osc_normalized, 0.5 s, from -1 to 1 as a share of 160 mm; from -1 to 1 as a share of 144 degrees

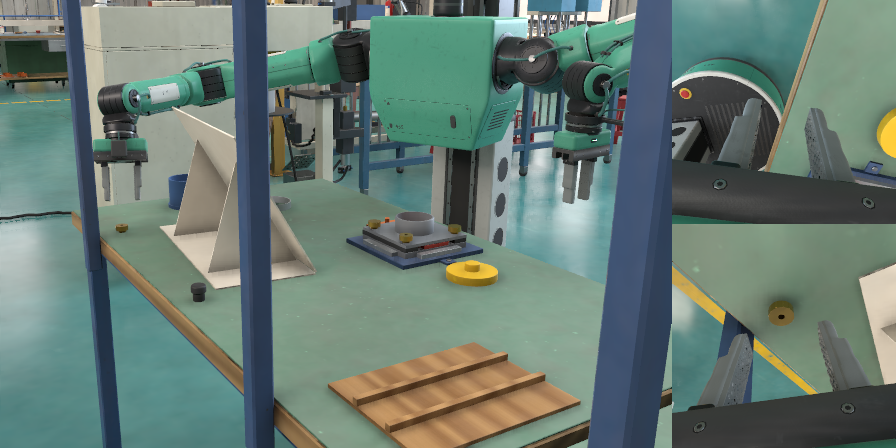R 689 -439 855, 24 24 -94, -71 70 0, 52. L 342 436 919, -1 -2 -100, 96 -29 0, 35. Base. Camera 1730 880 1262, -78 -56 -28, -58 81 1

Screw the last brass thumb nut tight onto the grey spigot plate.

[0.029, 0.001, -0.040, 0.000, 0.000, -0.005, 0.05, 0.000, 0.000, 0.000, 0.000, 0.000, 0.000, 0.36, 0.000, 0.000, 0.000]
